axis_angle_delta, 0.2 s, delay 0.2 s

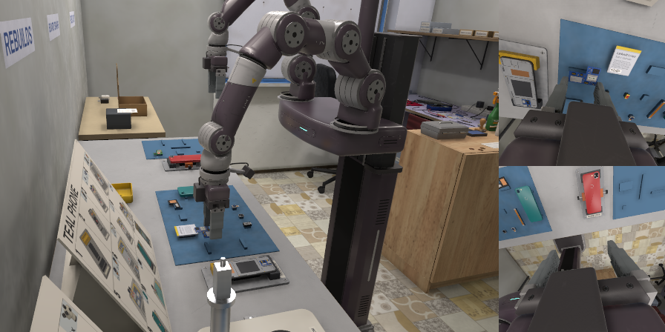R 345 -228 283, 0 0 -100, 0 -100 0, 94. L 476 279 54, 0 -1 -100, 0 -100 1, 51. Base. Camera 690 1092 534, -32 -88 -35, -94 32 6

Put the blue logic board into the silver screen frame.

right position: 0.0 0.0 0.0; rotation: -0.95 -0.31 0.00 0.1
left position: -1.9 9.8 -0.5; rotation: 0.96 0.29 0.02 0.5; gripper: 4.7
